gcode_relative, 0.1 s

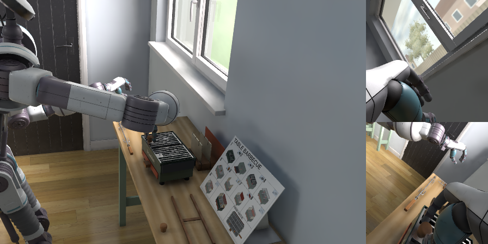R 618 -8 158, -1 1 -100, -9 100 1, 9, tips 12 38 154, 30 78 155, 9 56 87. L 649 550 184, 60 41 -69, -56 -40 -73, 24, tips 22 -36 153, 30 -80 155, 6 -81 155. Base. Camera 42 -1601 1053, 38 82 -43, 92 -39 7

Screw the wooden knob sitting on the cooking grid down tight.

T1 G91 G1 X0.0 Y0.0 Z0.0 A0.0 B0.0 C0.0 S0.0
T1 M100 (thumb) 1.0 -0.5 -0.4
T1 M100 (index) -1.5 0.2 -0.1
